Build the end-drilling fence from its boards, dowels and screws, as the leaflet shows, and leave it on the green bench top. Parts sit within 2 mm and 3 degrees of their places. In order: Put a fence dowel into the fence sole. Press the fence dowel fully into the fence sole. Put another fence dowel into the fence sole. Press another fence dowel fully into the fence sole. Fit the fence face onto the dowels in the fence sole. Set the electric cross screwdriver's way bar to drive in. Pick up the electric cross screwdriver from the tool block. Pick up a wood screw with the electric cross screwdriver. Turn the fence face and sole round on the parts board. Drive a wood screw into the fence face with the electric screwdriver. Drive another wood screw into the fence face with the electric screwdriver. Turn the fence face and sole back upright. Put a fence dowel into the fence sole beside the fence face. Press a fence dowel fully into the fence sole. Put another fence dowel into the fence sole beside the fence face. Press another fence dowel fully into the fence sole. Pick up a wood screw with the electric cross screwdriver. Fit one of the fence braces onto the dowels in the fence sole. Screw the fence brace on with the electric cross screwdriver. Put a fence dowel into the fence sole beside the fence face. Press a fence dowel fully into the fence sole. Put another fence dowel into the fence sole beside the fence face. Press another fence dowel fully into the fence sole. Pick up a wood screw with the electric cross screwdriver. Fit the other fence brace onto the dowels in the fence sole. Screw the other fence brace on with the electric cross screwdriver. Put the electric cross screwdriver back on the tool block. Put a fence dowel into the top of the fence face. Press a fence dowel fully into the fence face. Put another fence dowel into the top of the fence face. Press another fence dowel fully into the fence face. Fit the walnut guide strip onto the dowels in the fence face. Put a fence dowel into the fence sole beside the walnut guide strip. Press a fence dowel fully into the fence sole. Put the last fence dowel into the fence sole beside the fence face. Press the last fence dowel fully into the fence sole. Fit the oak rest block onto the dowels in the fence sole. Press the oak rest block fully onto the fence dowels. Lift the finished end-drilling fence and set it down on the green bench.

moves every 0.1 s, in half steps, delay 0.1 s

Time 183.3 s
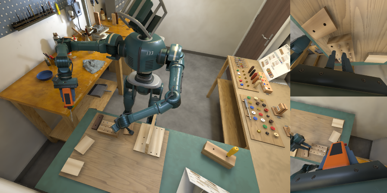C547 R400660382502589454402492481042e372627476 L462723379466588533429499429020e548649382

L501520503498498495500
L502524501
L502524501499500497500
L502520501
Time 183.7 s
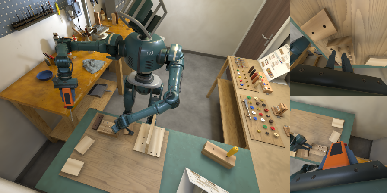C547 R400660382502589454402492481042e372627476 L462727379468589532430501429020e546650383

L499516502
L500510500
hold
hold
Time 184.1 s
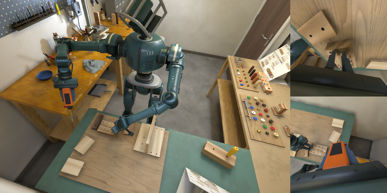C547 R400660382502589454402492481042e372627476 L462731379469589532430501429020e545652384

hold
L500500500
L500500500500500500480
hold
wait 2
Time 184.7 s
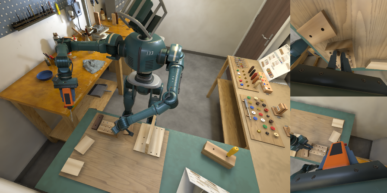C547 R400660382502589454402492481042e372627476 L462731379469589532430501429009e545652384

hold
hold
hold
hold
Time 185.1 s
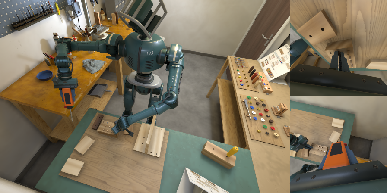C547 R400660382502589454402492481042e372627476 L462731379469589532430501429006e545652384

hold
L500490500
L501476498
L509454488
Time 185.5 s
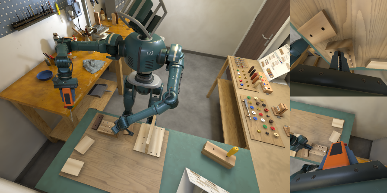C547 R400660382502589454402492481042e372627476 L462729379469589532430501429006e545652384

L517436479
L530424460502498501500
L543420448502498501500
L554418441500496500500
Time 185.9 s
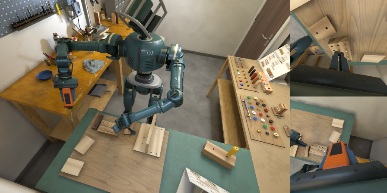C547 R400660382502589454402492481042e372627476 L467715372468589532431501428006e550644381

L558420443500496500500
L564422443502494501500
L570426445502492501500
L575430449499492502500
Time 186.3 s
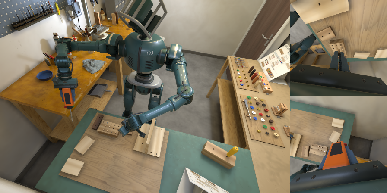C547 R400660382502589454402492481042e372627476 L480698360466589531434501425006e561635379

L582432452499490502500
L588440459500488500500
L594446465500486500500
L602456474500484500500
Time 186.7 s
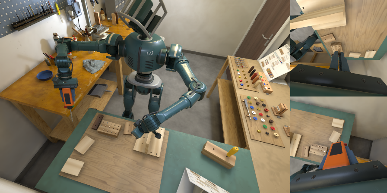C547 R400660382502589454402492481042e372627476 L498684350463589528440500420006e575629381

L606470485500482500500
L608488498500480500500
L604508514502478501500e593500548
L595532532501478503500e594508557
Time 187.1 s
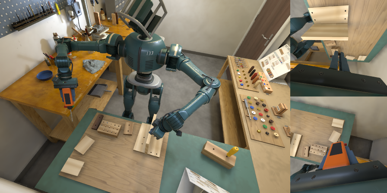C547 R400660382502589454402492481042e372627476 L521679347459589522452500412006e594626387

L581552546499480502500e584512560
L562570558500482500500e570520557
L542578563500486500500
L526588568500488500500
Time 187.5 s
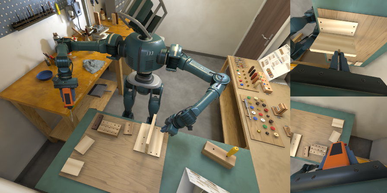C547 R400659382502589454402492481042e372627476 L537691358455588516466499406006e612628400

L512590571502490501500
L501590571502492501500
L491592569500494500500
L483592568500496500500
